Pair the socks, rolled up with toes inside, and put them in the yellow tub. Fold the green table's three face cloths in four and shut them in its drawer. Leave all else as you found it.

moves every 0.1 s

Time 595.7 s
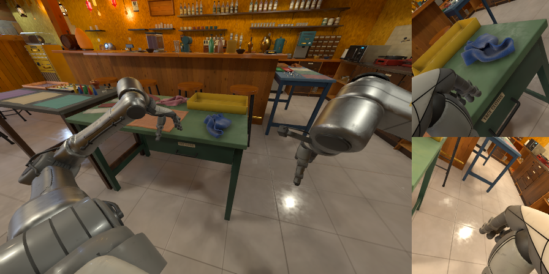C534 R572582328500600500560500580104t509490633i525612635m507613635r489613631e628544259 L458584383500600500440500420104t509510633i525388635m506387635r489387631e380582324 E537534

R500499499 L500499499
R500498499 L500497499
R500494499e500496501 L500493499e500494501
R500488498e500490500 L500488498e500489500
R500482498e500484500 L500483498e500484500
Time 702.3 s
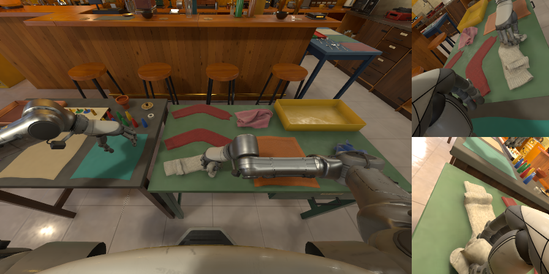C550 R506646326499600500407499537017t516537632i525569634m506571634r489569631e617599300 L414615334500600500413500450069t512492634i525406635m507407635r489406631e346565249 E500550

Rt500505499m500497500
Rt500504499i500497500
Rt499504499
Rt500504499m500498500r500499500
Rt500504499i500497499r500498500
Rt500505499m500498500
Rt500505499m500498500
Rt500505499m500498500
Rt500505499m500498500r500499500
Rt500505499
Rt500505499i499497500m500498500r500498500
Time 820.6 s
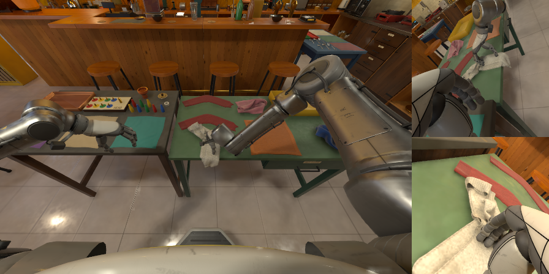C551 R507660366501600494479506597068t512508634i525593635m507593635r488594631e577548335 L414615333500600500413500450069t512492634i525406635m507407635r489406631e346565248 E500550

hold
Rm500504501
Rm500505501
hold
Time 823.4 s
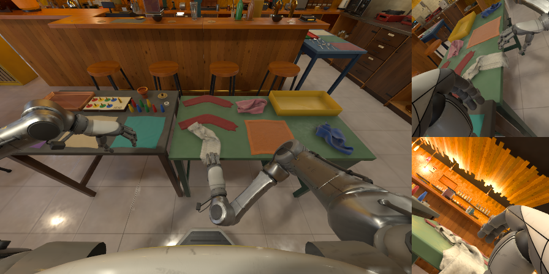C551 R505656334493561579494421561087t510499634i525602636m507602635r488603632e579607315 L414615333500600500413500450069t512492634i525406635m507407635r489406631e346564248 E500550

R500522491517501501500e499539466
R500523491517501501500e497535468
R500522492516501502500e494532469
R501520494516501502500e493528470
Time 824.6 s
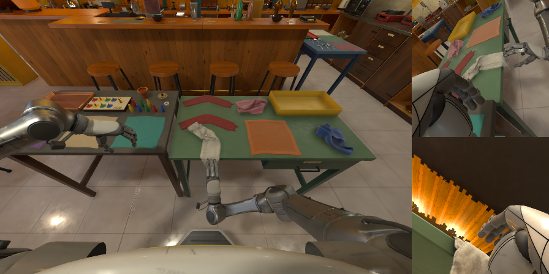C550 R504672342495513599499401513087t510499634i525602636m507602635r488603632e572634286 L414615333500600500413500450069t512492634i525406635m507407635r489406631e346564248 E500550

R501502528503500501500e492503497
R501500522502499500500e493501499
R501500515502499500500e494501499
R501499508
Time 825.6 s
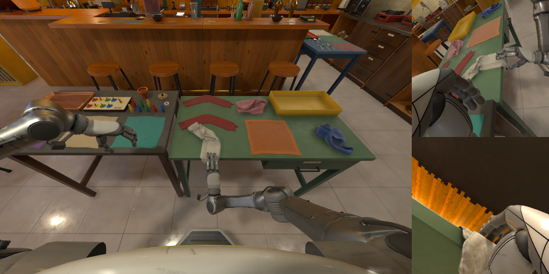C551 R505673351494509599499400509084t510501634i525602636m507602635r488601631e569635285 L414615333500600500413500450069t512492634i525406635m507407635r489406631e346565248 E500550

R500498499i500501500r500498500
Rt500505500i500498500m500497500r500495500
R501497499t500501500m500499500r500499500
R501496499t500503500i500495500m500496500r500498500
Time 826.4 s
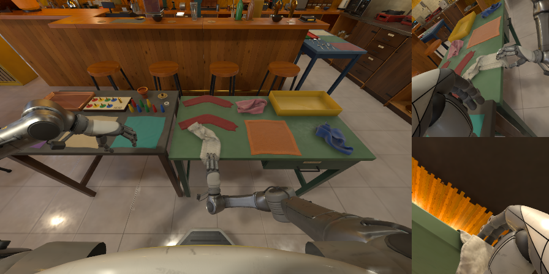C551 R504671350494509599499400509070t512508634i525594635m507594635r488593631e570635284 L414615333500600500413500450069t512492634i525406635m507407635r489406631e346565248 E500550

R501496499t501504500i500495500m500495500r500495500
R501496499t501504500i500495500m500495500r500495500
R501496497t501504500i500495500m500495500r500496500
R500496495t501504500i500495500m500495500r500496500e503502495
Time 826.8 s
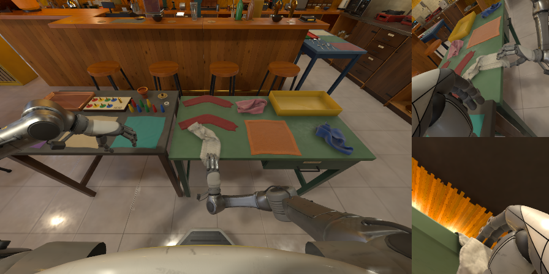C551 R504669350494509599499400509058t512513634i525587635m506587635r488587632e572635285 L414615333500600500413500450069t512492634i525406635m507407635r489406631e346565248 E500550

R500496493t501504500i500495500m500495500r500496500
R501496493t501504500i500495500m500495500r500495500
R501496493500500500500t501504500i500495500m500495500r500495500
R501496494499500500500t501504500i500495500m500496500r500495500
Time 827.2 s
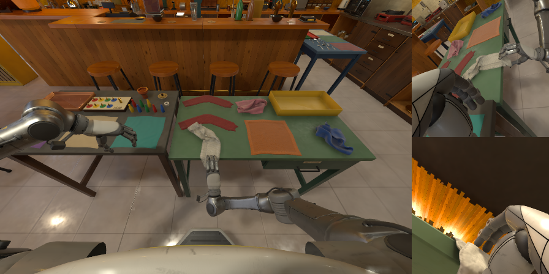C550 R504668347495510599499401510047t513517634i525581635m506581635r488581632e573636283 L414615333500600500413500450069t512492634i525406635m507407635r489406631e346565248 E500550

R501496494t501504500i500496500m500496500r500496500
R501496495499500500500t501504500i500496500m500496500r500496500
R500496497499500500500t501504500i500496500m500495500r500496500
R500496499498500500500t501505500i500496500m500496500r500496500
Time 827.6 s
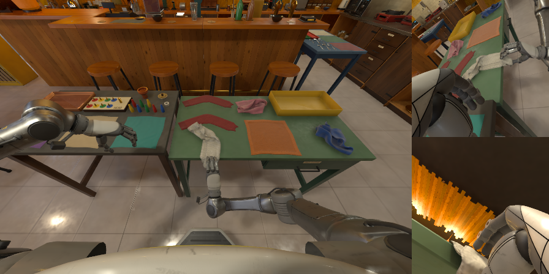C550 R504667346495512599499401512037t514522634i525576635m506575635r489576632e575635283 L414615333500600500413500450069t512492634i525406635m507407635r489406631e346565248 E500550

R501497500498500500500i500496500m500496500r500496500
R501497500498500500500t501505500i500495500m500496500r500495500
R501496500498500500500i500495500m500496500r500495500
R501496499498500500500t501505500i500495500m500495500r500495500
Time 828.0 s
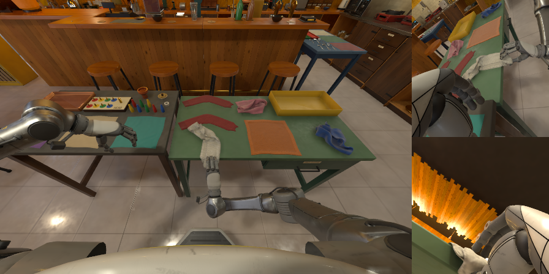C551 R504666346495515599499401515026t515527634i525570635m506570635r489570632e577635283 L414615333500600500413500450069t512492634i525406635m507407635r489406631e346565248 E500550

R501496499498500500500i500496500m500495500r500496500
R501497500498500500500t501505500i500496500m500495500r500496500
R500497500i500497500r500497500
R501497499499500500500t501504500i500497500m500497500r500497500
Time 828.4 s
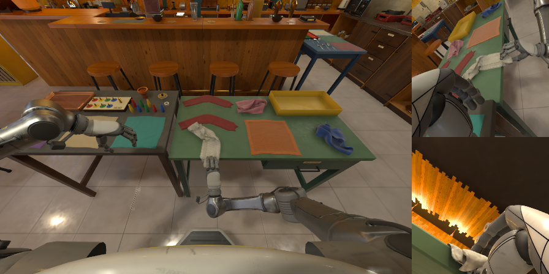C551 R504665346495518598499402518016t516532634i525565636m506565635r489566632e579634284 L414615333500600500413500450069t512492634i525406635m507407635r489406631e346565248 E500550

R501497499499500500500t501504500
R501498499499500500500
Rt501504500i500499500
Ri500497499m500499499r500496500
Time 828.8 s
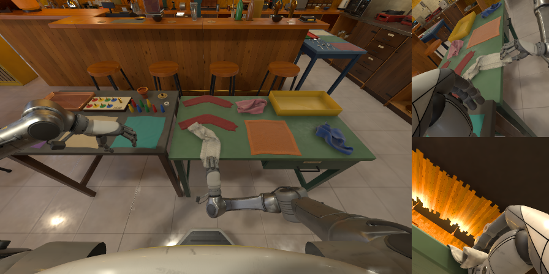C551 R504665346495519598499402519010t516537634i525563636m506563635r489564632e580634284 L414615333500600500413500450069t512492634i525406635m507407635r489406631e346565248 E500550

Rt500506498i499494498m500497499r500493500
Rt501509497i499493498m500496499
Rt500508497
Rt500506498
Rt500506499i499496499r500499500
Rt500506499
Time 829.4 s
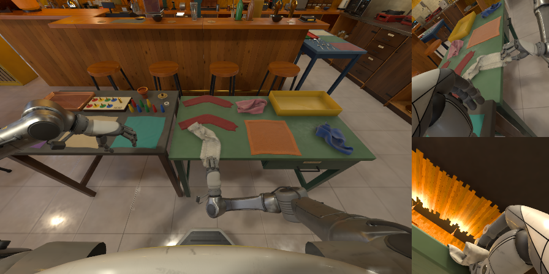C550 R504665346495519598499402519002t517541633i524559635m506561635r489557632e580634284 L414615333500600500413500450069t512492634i525406635m507407635r489406631e346565248 E500550

Rt500506498m500497499r500498500
Rt500507497i500495498m500496499
Rt500507497
Rt500507498
Rt500507498
Rt500507498
Rt500507498
R501497499498500500500t500507498
R501495499495500500500t500507498
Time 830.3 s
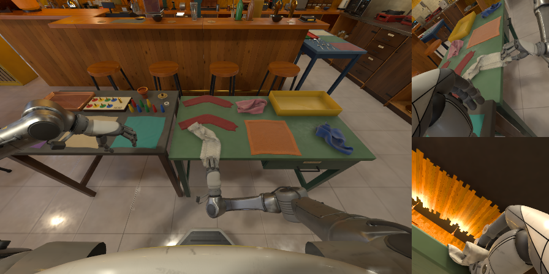C551 R504664346495520598499402520002t517541633i525558634m507560635r489556632e580634284 L414615333500600500413500450069t512492634i525406635m507407635r489406631e346565248 E500550

R501493499492500500500t500507498i499495499
R500492498490500500500t500508498r500499500
R501490498488500500500t500508498
R501488499486500499500t500509497i499494498m500496499r500499500
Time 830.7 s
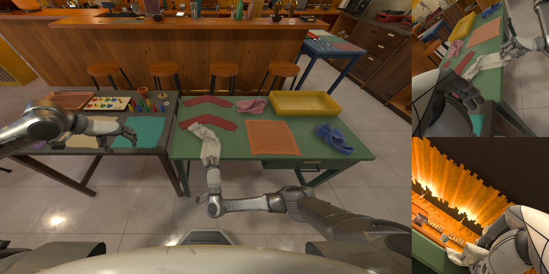C551 R504662346495534594498406534002t517541634i525558635m507560635r489555632e585632284 L414615333500600500413500450069t512492634i525406635m507407635r489406631e346565248 E500550

R501488499484499499500t501509497r500499500e516492504
R500490499484499500500t501509497e513493504
R501491501484500500500t501509497e511494503
R501491502485500499500t501509497r500499499e509495502
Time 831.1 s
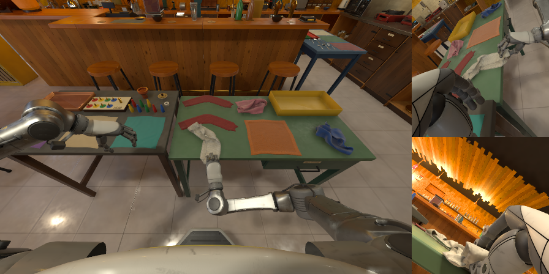C551 R504659346495555584497416555002t517541634i525558635m507559635r489554632e591630285 L414615333500600500413500450069t512492634i525406635m507407635r489406631e346565248 E500550

R501492502484500499500t501509497e508495503
R501493502484500499500t501510497r500499500e505495504
R501493504484500499500t501510497e504495506
R501493505484500499500t501510497e502494507
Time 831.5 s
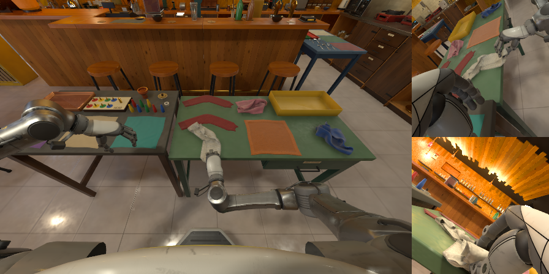C550 R504657347496573568496431573002t517541634i525557635m507559635r489553632e594627286 L414615333500600500413500450069t512492634i525406635m507407635r489406631e346565248 E500550

R500493505484500499500t501510497e501494508
R500493505484500499500t501510497e499494509
R501495506484500499500t501510497e499494510
R501495506484500500500t501510497i499494498m499496499e498493512
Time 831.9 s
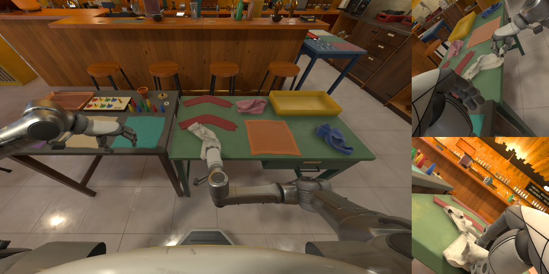C551 R504656348497587549495450587002t517541634i525557635m507559635r489553632e595625290 L414615333500600500413500450069t512492634i525406635m507407635r489406631e346565248 E500550

R501495506485500499500t501510497
R501496506484500499500t501510497
R500497506484500499500t501511497m500496498r500499500
R500497506484500499500t501511496
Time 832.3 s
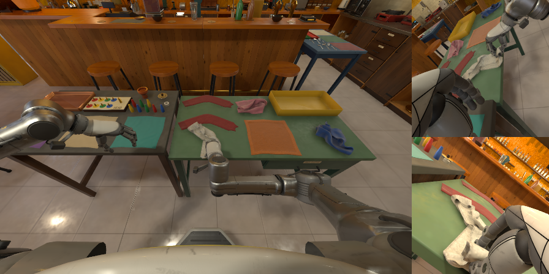C551 R504655350498596528494472596001t517540634i525557635m506559636r489553632e593622294 L414615333500600500413500450069t512492634i525406635m507407635r489406631e346564248 E500550

R501497506484501499500t501511496i498494498
R501497507484501499500t501511496m500496498e494488517
R501498507483500499500t501511497
R501498507484500499500t501511497
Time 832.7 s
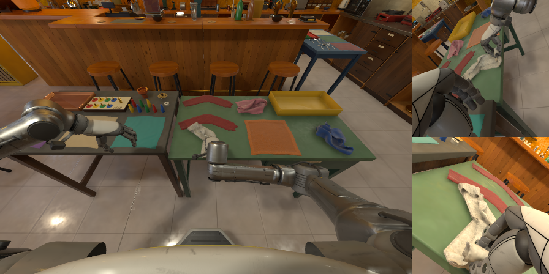C551 R504654352500600505494495600001t517540634i524557635m506558635r489552632e591618301 L414615333500600500413500450069t512492634i525406635m507407635r489406631e346564248 E500550

R501498506484500499500t501511497
R501498507484500499500t501512497
R500499507484500499500t501512496i499493498
R500499507484500499500t501512496m500496499
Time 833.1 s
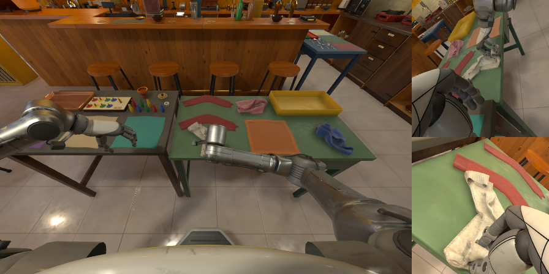C551 R504654354501598482495518598001t517540635i524557635m506558635r489552632e587614306 L414615333500600500413500450069t512492634i525406635m507407635r489406631e346564248 E500550

R501499507484500499500t501512496m500495499r500499500
R501499507484500499500t501512496
R501500507484500500500t501513496i499493497e488488515
R501501507484500500500t501513496
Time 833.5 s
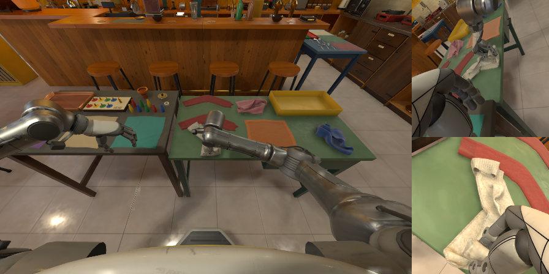C551 R504654357502591459495541591001t517540635i525556635m507558636r489551632e583610311 L414615333500600500413500450069t512492634i525406635m507407635r489406631e346564248 E500550

R501502507484500499500t501513496
R501503506484500499500t501513496
R500503506484500499500t501513496
R501504506485500499500t501513496
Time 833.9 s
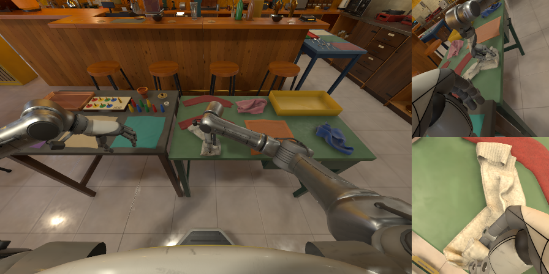C551 R504655359503579438496562579001t517540635i525556635m507558636r489551632e576606316 L414615333500600500413500450069t512492634i525406635m507407635r489406631e346564248 E500550

R500503505487500500500t501513496
R501503504488500500500t501513496
R501502503491500499500t501513496
R501501502494500499500t501513496
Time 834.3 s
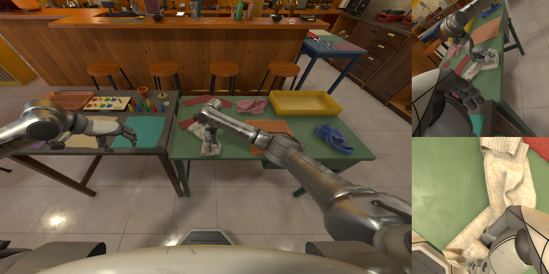C551 R504656360504566425496575566001t517540635i525556635m507558636r489551632e569603320 L414615333500600500413500450069t512492634i525406635m507407635r489406631e346564248 E500550

R501500501497500500500t501513496
Rt501513496
Rt501513496
Rt501513496
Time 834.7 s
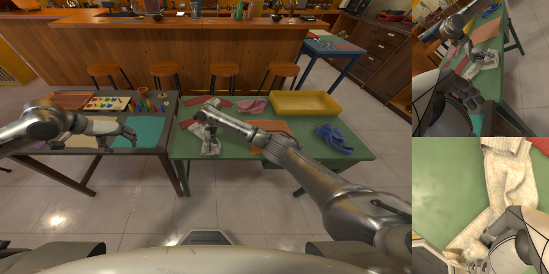C551 R504656361504564424496577564001t517540635i525556635m507558636r489551632e568602320 L414615333500600500413500450069t512492634i525406635m507407635r489406631e346564248 E500550

Rt501513496
Rt501513496
Rt501513496
Rt501513496
R501499498t501512496i499494498r500501500
Rt501508497i499498499m500498498r500504500
R501498497t500502499i500504500m500503499r500509500
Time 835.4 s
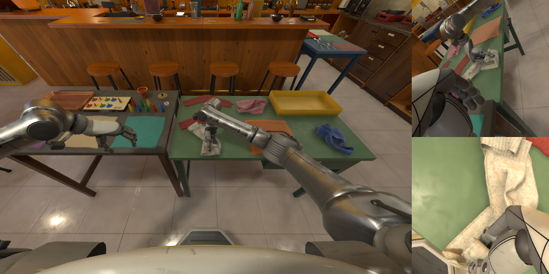C551 R504657360504564424496576564001t517540634i525557635m507558636r489554631e568602320 L414615333500600500413500450069t512492634i525406635m507407635r489406631e346564248 E500550

R501497497501500500500t500500499i500505500m500504500r500509500
R501496496t500499500i500505500r500507500
R501496496501500500500t499496500i500506500m499505500r500506500
R500496497501500500500i500504500m500503499
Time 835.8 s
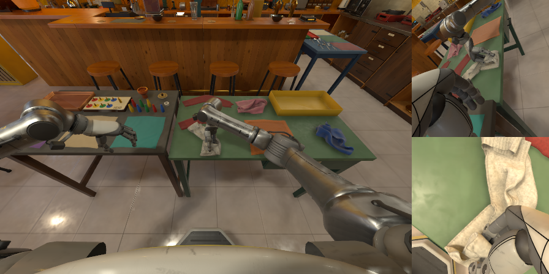C551 R504655359504565425496576565010t516538634i525564635m506563635r489563631e569603320 L414615333500600500413500450069t512492634i525406635m507407635r489406631e346564248 E500550

R500497498502500500500t499495500i500505500m500505500r500506500
R501497499503500500500t500498500i500502500m500502500r500503500
R501498499506500500500t499496500i500503500m500504500r500504500
R501498502509500500500i500502500
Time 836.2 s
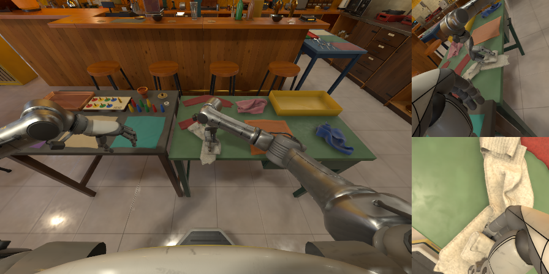C551 R504655359504570429496571570018t516534634i525567635m507567635r489568631e571603319 L414615333500600500413500450069t512492634i525406635m507407635r489406631e346564248 E500550

R501498505511500501500i500502500r500502500
R501498509513500501500m500501500
R501498511514500501500
R501498512514500501500i500501500m500501500r500501500
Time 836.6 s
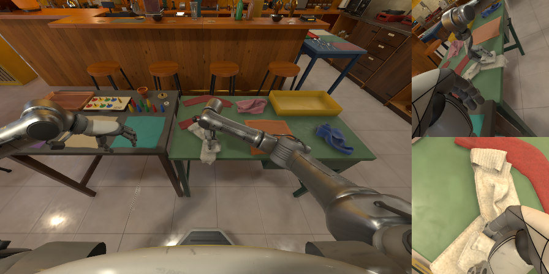C551 R504655364504582443496557582021t516532634i525569635m507569635r489570631e575604318 L414615333500600500413500450069t512492634i525406635m507407635r489406631e346564248 E500550

R501498512514500501500
R501499513514500501500
R501499515514500501500
R501499515513500501500
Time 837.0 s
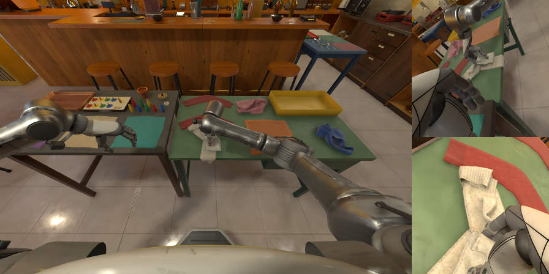C551 R504655371503592460495540592021t516532634i525570635m507570635r489570631e577605317 L414615333500600500413500450069t512492634i525406635m507407635r489406631e346564248 E500550

R501499515513500501500
R501499512513500501500e506501497
R502499507513500501500e507502496
R502498503511500501500t499496500i500503500m500503500r500503500
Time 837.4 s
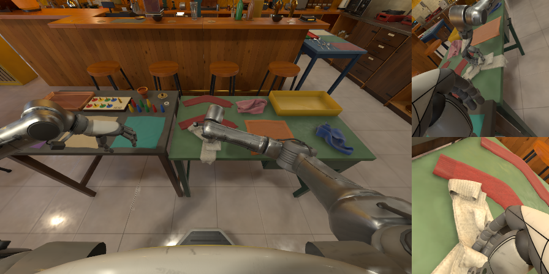C551 R504655377502597477494523597022t516532634i525570635m507570635r489571631e580606315 L414615333500600500413500450069t512492634i525406635m507407635r489406631e346564248 E500550

R501495500507500501500
R501492498504500500500i500503500m500503500r500503500
R501488498503500500500t499497500i500504500m500504500r500504500
R501486497503500500500i500503500r500503500
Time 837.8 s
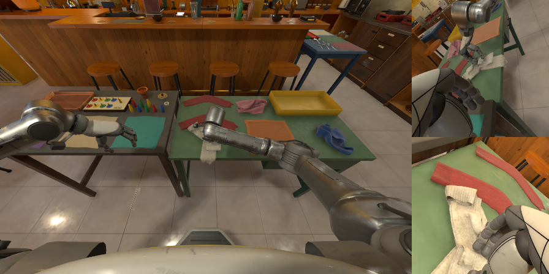C551 R504652377501599484494516598031t515527634i525575635m507575635r489575632e582607314 L414615333500600500413500450069t512492634i525406635m507407635r489406631e346564248 E500550

R501485497t499496500i500504500m500504500r500504500
R501487497502500500500i500502500m500502500r500502500
R501490497t499497500i500503500m500502500r500503500
R501494497
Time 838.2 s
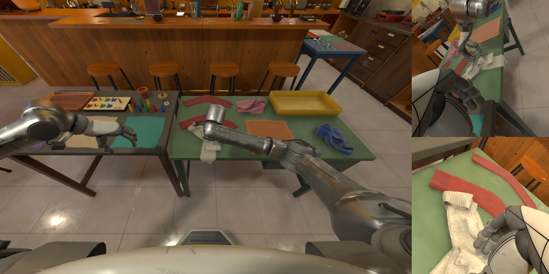C551 R504647376501599486494514599038t514524634i525578635m507578635r488579632e583606314 L414615333500600500413500450069t512492634i525406635m507407635r489406631e346564248 E500550

Rm500501500r500501500
hold
hold
R501498497503500501500
R501498495505500501500t500499500m500501500
